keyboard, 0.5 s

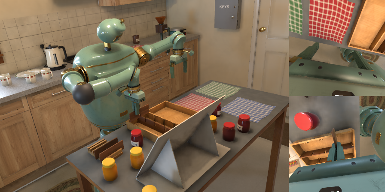R -95 592 1143, 0 100 0, -69 0 72, 4. L 169 500 1435, 0 100 0, -72 0 -69, 110. Base. Camera 716, -4 40 91, 100 9 0

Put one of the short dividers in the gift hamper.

R> d24 f16 w22 x4
